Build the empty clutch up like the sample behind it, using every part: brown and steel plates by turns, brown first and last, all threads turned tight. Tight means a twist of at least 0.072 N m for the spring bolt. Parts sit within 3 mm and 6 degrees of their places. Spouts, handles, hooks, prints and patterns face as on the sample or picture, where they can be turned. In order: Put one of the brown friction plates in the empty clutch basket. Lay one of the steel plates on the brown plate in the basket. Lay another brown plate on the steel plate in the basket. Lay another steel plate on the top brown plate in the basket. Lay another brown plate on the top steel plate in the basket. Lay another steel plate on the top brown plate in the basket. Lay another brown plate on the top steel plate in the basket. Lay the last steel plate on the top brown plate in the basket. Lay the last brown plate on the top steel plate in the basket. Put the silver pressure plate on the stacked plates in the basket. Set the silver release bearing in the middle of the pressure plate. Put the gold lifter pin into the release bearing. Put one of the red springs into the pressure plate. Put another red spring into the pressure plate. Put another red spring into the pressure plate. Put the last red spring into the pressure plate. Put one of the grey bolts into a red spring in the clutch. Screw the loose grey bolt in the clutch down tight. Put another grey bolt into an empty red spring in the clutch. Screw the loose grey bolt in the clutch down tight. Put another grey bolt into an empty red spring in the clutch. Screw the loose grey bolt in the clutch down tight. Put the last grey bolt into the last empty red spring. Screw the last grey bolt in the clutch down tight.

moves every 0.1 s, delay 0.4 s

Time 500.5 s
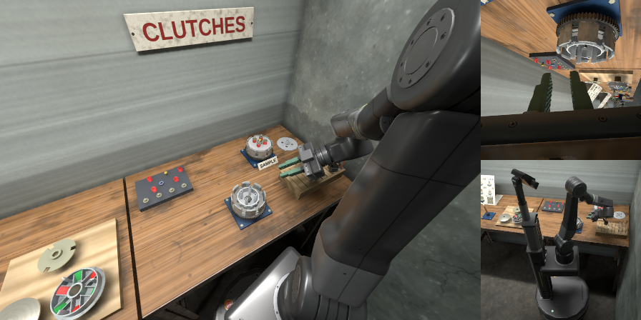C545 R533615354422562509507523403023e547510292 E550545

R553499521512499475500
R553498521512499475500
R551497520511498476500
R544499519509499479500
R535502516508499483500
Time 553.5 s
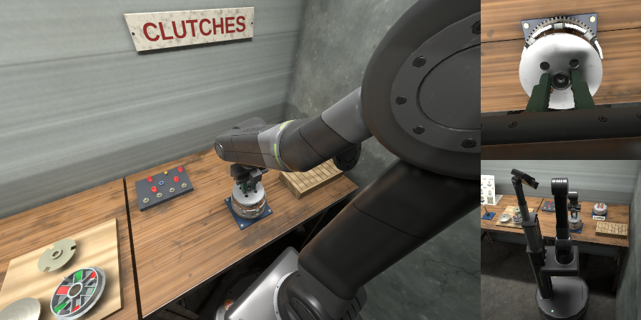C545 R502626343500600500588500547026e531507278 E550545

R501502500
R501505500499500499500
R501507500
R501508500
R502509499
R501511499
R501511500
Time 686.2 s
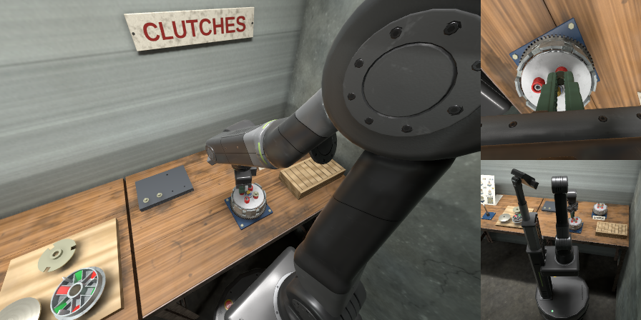C545 R496629345500600500501500600009e526508283 E550545

R501500498500557500500
R501500498500558501500
R501500498500558501500
R500500498499558501500
R500500498499557501500
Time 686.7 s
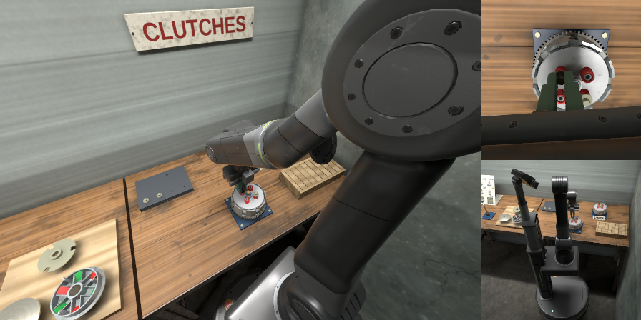C545 R496629345500600500589500546009e526508282 E550545

R500500498499557501500
R500500498500558500500
R500500498500557500500
R499500498500551501500
R499500499500545501500
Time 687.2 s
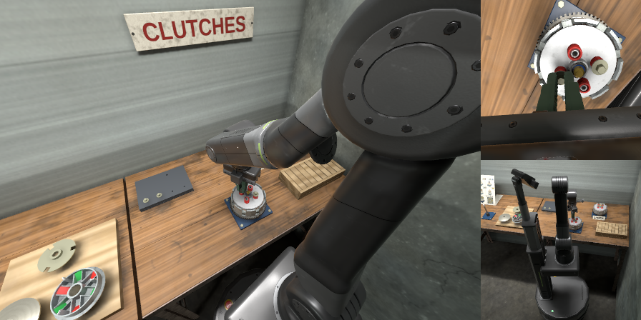C545 R496629345500600500582500443009e526508283 E550545

R499500499500542501500
R500500499500539501500
R501500499500525501500
hold
R501500498500502500500
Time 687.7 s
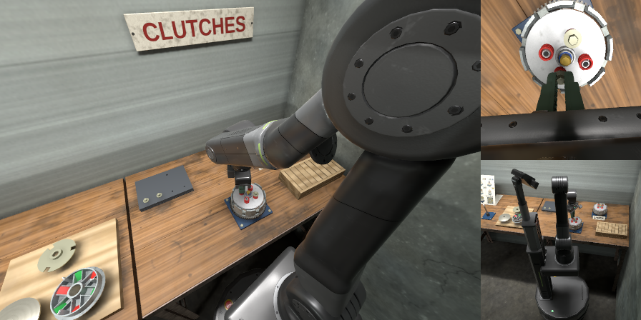C545 R496629345500600500497500400009e525508283 E550545

hold
hold
R501500499499500500510
R501500499499500500508
hold
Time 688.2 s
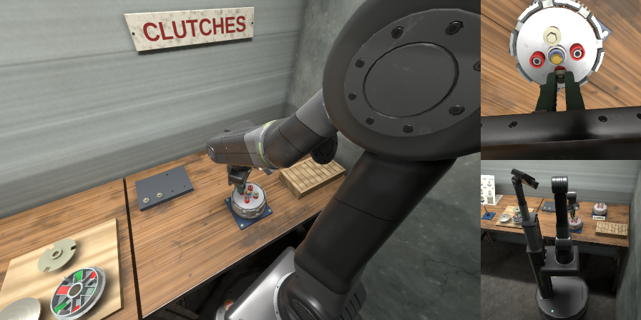C545 R496629345500600500461500408010e526508282 E550545

hold
hold
hold
R501498499
R500494499501497500500
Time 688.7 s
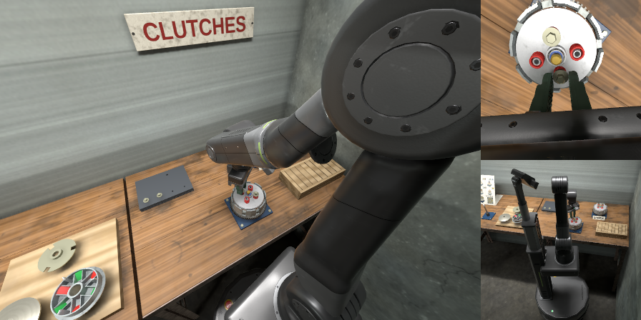C545 R496629345500600500460500408019e526508283 E550545

R498490500501493500503
R491487501500482500500
R481486502500471500500
R466493503500463500500
R454502504500459500500
R446510505500457500500
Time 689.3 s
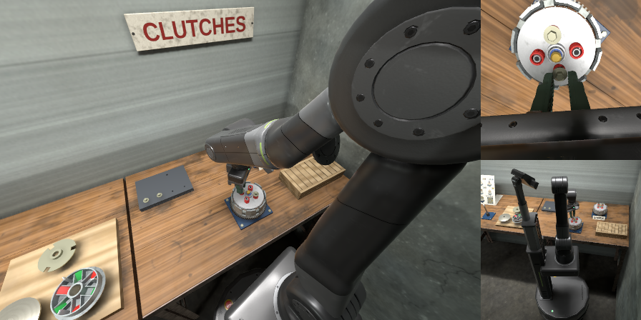C545 R496627344500600500465500406018e527508281 E550545

R442513506500456500500
R441514506500456500500
R441514506500457500500
R441514505500457501500
R441514506500456501500
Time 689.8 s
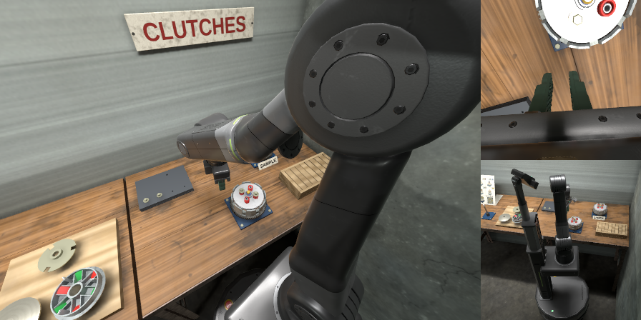C545 R476626347500600500533500406021e517510287 E550545

R441514506500456501500
R442514506500456501500
R446513506500456501500
R454513505500458500500
R470510503500466500500
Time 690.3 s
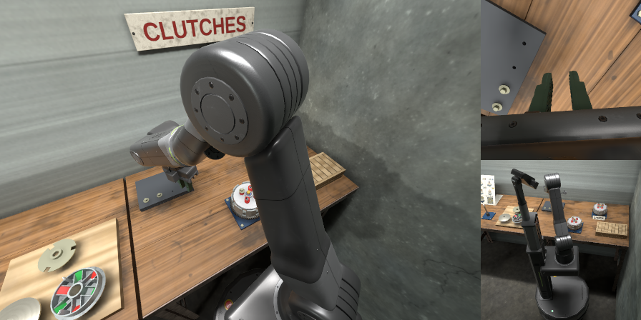C545 R443634351501600500592500461021e495520296 E550545

R486507501500475501500
R496502501500487501500
R500500501500496501500
hold
hold
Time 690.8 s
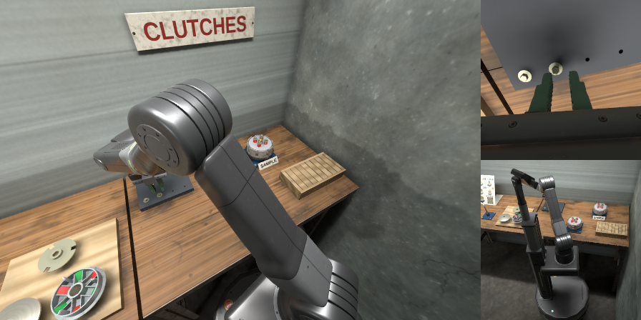C545 R417641353501600500593499536021e476533302 E550545

hold
hold
R502499500
hold
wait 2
R502502499
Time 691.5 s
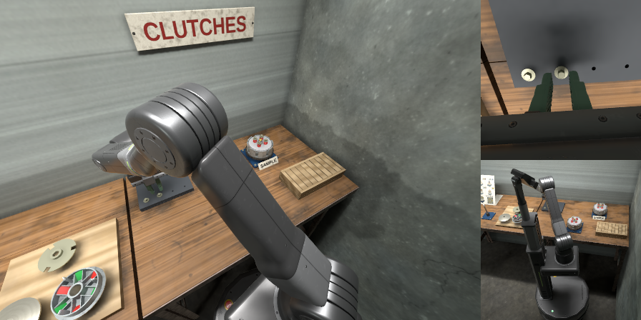C545 R415642354500600500588500547021e475534302 E550545

R502505498500501500500
R502509498
R502511498500501500500
R502509499
R502505499
hold
R501500500
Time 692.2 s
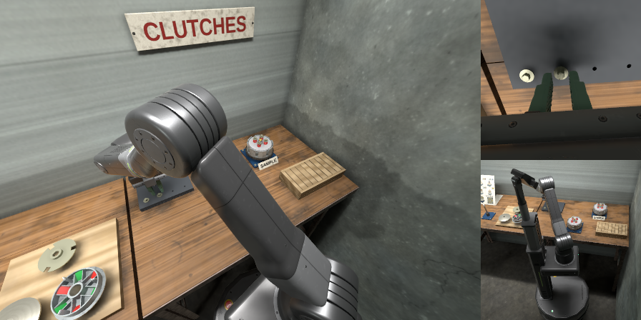C545 R415644353500600500589500547021e475535302 E550545

R501499500500500500479
hold
hold
hold
hold
hold
